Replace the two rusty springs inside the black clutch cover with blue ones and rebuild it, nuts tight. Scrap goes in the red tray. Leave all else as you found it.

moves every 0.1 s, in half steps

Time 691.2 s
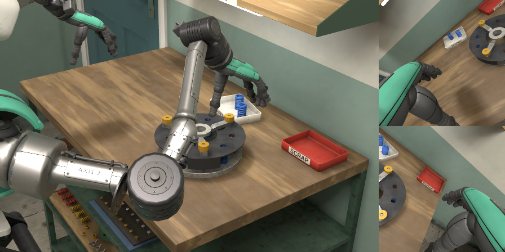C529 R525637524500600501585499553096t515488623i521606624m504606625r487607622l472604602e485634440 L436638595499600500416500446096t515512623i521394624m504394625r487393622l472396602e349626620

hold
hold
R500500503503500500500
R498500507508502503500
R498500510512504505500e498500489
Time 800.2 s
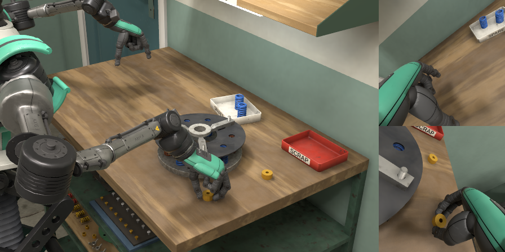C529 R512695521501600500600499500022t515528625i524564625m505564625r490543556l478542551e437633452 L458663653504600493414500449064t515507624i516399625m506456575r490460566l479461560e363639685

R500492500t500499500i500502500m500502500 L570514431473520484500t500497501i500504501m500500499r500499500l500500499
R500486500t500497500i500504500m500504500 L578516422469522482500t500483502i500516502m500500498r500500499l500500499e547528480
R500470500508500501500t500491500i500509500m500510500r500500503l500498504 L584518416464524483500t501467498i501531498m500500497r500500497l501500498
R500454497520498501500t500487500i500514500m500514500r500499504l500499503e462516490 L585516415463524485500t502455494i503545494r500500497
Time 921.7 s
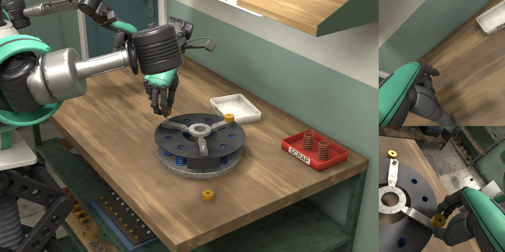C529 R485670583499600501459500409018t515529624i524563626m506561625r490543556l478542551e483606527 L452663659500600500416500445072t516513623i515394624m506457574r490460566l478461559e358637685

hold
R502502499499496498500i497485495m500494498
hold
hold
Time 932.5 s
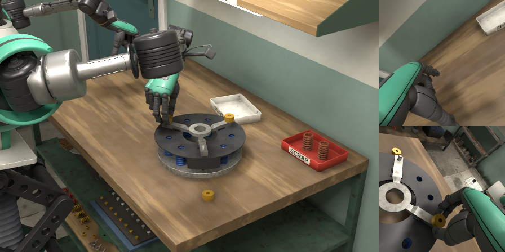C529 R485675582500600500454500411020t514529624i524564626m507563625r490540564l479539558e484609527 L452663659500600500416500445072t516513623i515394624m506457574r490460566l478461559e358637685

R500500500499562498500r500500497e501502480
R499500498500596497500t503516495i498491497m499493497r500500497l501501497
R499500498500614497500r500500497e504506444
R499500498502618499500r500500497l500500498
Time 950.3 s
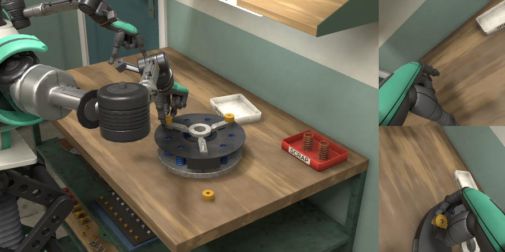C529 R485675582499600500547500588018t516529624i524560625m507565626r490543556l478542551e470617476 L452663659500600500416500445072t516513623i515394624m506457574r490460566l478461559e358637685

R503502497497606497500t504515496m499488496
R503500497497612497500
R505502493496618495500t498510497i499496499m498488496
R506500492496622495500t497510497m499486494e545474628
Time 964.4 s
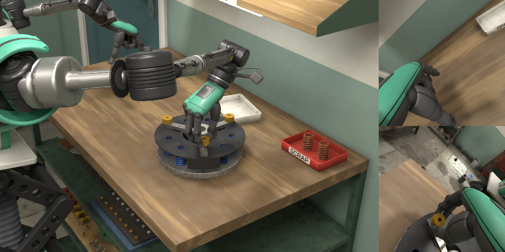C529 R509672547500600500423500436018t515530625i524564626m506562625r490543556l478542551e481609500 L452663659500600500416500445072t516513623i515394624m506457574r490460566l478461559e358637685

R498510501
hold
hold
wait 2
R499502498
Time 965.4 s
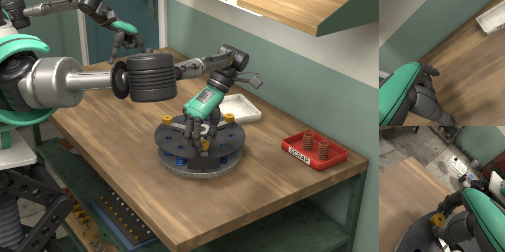C529 R509675547500600500423500436018t515530625i524564626m506562625r490543556l478542551e481610500 L452663659500600500416500445072t516513623i515394624m506457574r490460566l478461559e358637685

R500502500500518500500
R499500498500536500500
R499500498500554500500e496502483
R499500498499582498500
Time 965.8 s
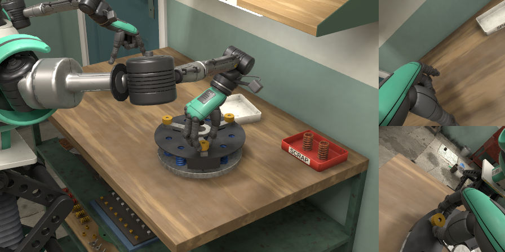C529 R509675547500600500411500455018t515529625i524563626m506562625r490543556l478542551e481611498 L452663659500600500416500445072t516513623i515394624m506457574r490460566l478461559e358637685

R499500498499608498500
R499500498499624498500e475514429
R497502500502628499500
R496502498502626499500
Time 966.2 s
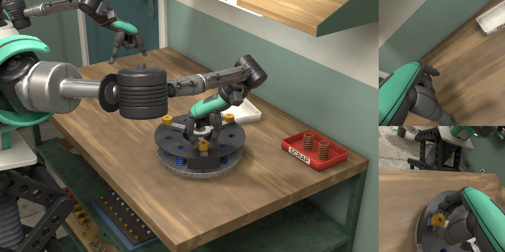C529 R510675547501600499405501532018t514529625i524563626m506561625r490543556l478542551e476614486 L452663659500600500416500445072t516513623i515394624m506457574r490460566l478461559e359638685

R496502498500626500500t503522493m500494498e440528398
R496502501499628498500
R494504502499628498500
R494504502502624499500
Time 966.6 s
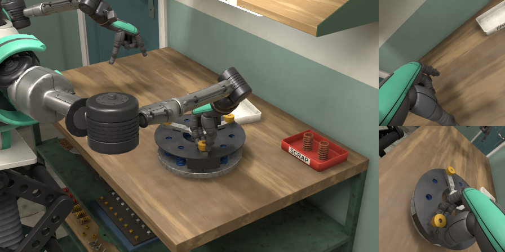C529 R510675547500600498464502593018t512529625i523562625m506561625r490543556l478542551e463620468 L452663659500600500416500445072t516513623i515394624m506457574r490460566l478461559e358637685

R494504502502622499500t507523493
R494504502499616498500e432544453
R495504504499610498500
R495504504499606498500
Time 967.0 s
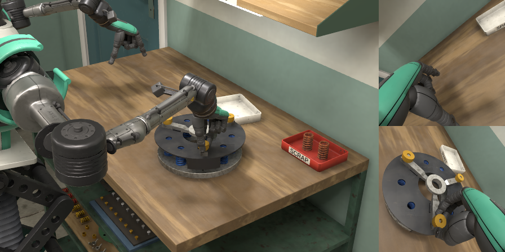C529 R510675546500600499543501591018t512529625i523562625m506562625r490543556l478542551e450629458 L452663659500600500416500445072t516513623i515394624m506457574r490460566l478461559e358637685

R494504502500606497500
R495504504499606498500t509523493m500493497
R495504504499610498500
R495502504497614497500
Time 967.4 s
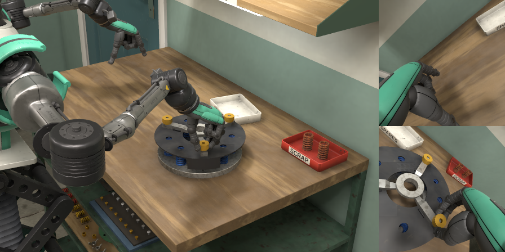C529 R510675546499600500592501539018t512529624i523562625m506562625r490543556l478542551e452627459 L452663659500600500416500445072t516513623i515394624m506457574r490460566l478461559e358637685

R495502504497620497500
R495502504497624497500e596442592
R498502504496626498500
R498500504496626498500e582448615
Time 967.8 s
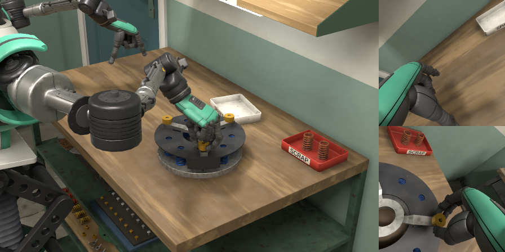C529 R509675546500600501590501457018t514530625i524563625m506563625r490543556l478542551e468617474 L452663659500600500416500445072t516513623i515394624m506457574r490460566l478461559e358637685

R500498503496626498500
R500494503496626498500e550474597
R500494503496628498500e537474588
R501490502496622498500e522464574 Le501500502
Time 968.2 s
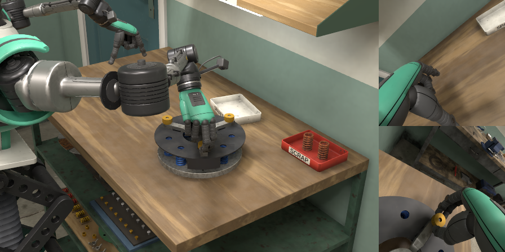C529 R509675547500600500525500403018t515530625i524564626m506562625r490543556l478542551e479612492 L452664659500600500416500445072t516513623i515394624m506457574r490460566l478461559e358638685

R501488502499584498500e510470545
R501490502499538498500
hold
hold
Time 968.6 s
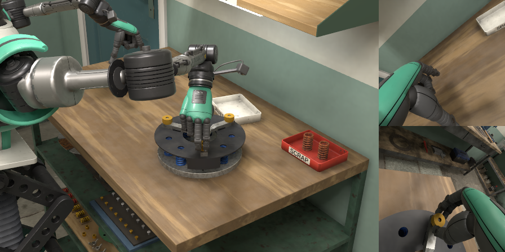C529 R509675547500600500487500401018t515530625i524564626m506562625r490543556l478542551e480608498 L452663659500600500416500445072t516513623i515394624m506457574r490460566l478461559e358637685

hold
R501492502500494500500t503512497i499491498m500496499
R501494502500490500500t500501500i500499500m500499500
R503494500502484499500t500499500i500501500m500501500
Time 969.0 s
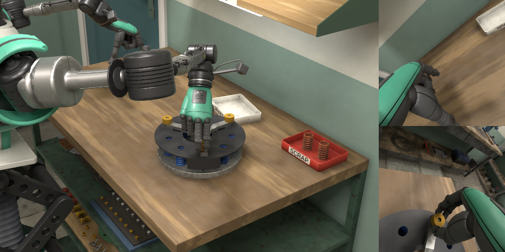C529 R509675547499600500490500400020t515529625i524565626m506563626r490543556l478542551e480608498 L452663659500600500416500445072t516513623i515394624m506457574r490460566l478461559e358637685

R502496499502472499500t500499500i500501500m500502500
R500498500500438500500t500498499i500502499m500502499
R500500500501404502500t500498499i500502499m500502499
R500500500501386502500t500493499i499508499m500508499r500499502l500499501e472500434
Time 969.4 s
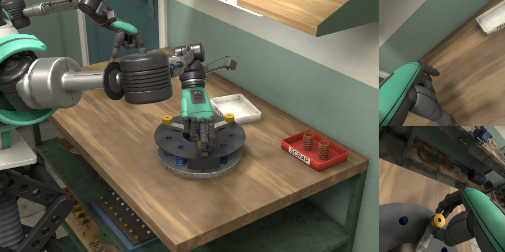C529 R509674547500600500529500404025t515527624i524567625m506566625r490543556l478542551e478608493 L452663659500600500416500445072t516513623i515394624m506457574r490460566l478461559e358637685

R497500500501382502500t500494500i500505500m500508500r500498506l501498505
R497502503501380502500t500496500m500505500r500499505l500499504
R497502503501380502500r500499503l500499503
R498502501501380502500m500499500r500500502l500500502
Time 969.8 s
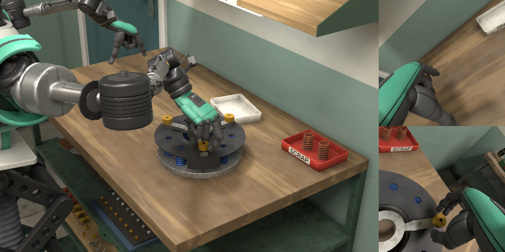C529 R509674547499600500590501457036t515521624i524572625m506573625r490541561l478540555e469614475 L452663659500600500416500445072t516513623i515394624m506457574r490460566l478461559e358637685

R499500498501380502500r500500502
R499500498503380503500r500500502l501500502
R499500498504382502500r500500502e422550438
R500500500504386502500t500501500r500500502l500500502
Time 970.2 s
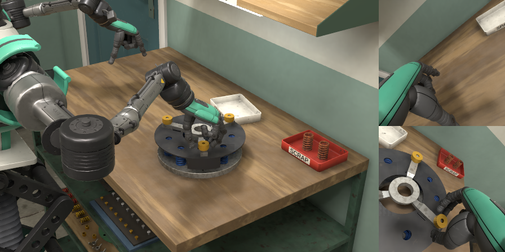C529 R509674547499600499593501537036t515521624i524572625m506572625r490541563l479540557e453627459 L452663659500600500416500445072t516513623i515394624m506457574r490460566l478461559e358637685

R502500499503392500500r500500502l500500502
R503500500504396502500
R502500499503396503500r500499501
R502498499503394503500r500499501
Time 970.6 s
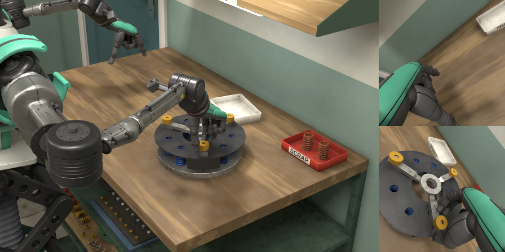C529 R509674547500600499544501590035t515522624i524572625m506572625r490541565l478540559e450628458 L452663659500600500416500445072t516513623i515394624m506457574r490460566l478461559e358637685

R502498499503388503500l501499500
R502500499503382503500
R500498500503378503500
R500498500503378503500e576458577
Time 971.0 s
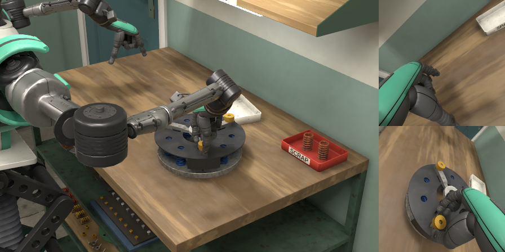C529 R509674547500600499466501594035t515522624i524572625m506572625r490540566l479539559e462622467 L452663659500600500416500445072t516513623i515394624m506457574r490460566l478461559e358637685

R501498502503380503500
R502496499501380502500e567462592
R500500500498380501500
R502498499498380501500
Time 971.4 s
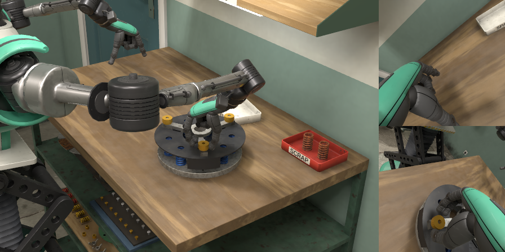C529 R509674547501600501408500539035t515522624i524572625m506572625r490540566l479539559e475615484 L452664659500600500416500445072t516513623i515394624m506457574r490460566l478461559e358638685

R500500500498380501500e535478583
R500502497498380501500
R500500497500380500500e516478555
R500504500498400501500
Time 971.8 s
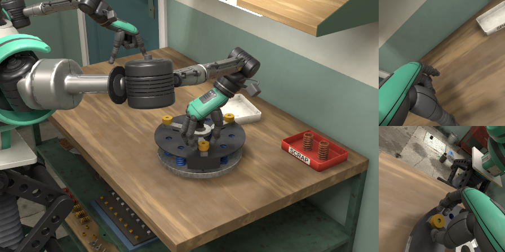C529 R509675547500600501409500458035t515522624i524572625m506572625r490540566l479539559e481612498 L452663659500600500416500445072t516513623i515394624m506457574r490460566l478461559e358637685

R501500502497444500500
R502500499
R500500497500498500500
hold
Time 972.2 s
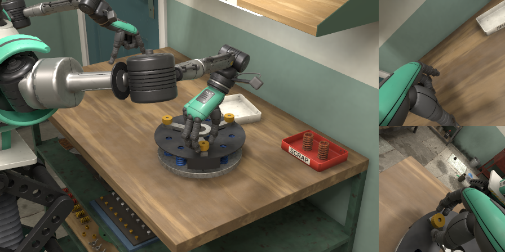C529 R509675547500600500422500437035t515522624i524572625m506572625r490540566l479539559e481611500 L452663659500600500416500445072t516513623i515394624m506457574r490460566l478461559e358637685

hold
Rt500501500i500498500m500498500
R500500500499502498500t500504500i500495500m500496500
Ri500495500m500496500
